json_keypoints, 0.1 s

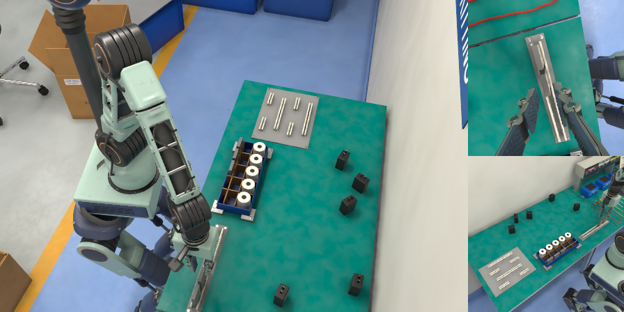R 262 -250 907, 0 1 -100, -99 16 0, 26. Base. Camera 405 -733 2000, -7 61 -79, 99 11 0
{"arm": {"points": [261.7, -251.1, 1026.5, 284.8, -253.4, 906.5, 239.4, -246.2, 906.5]}, "base": [0.0, 0.0, 0.000]}

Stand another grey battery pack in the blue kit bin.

{"arm": {"points": [261.5, -253.6, 1026.3, 284.6, -257.1, 906.4, 239.2, -249.7, 906.3]}, "base": [-0.1, -0.1, 0.000]}
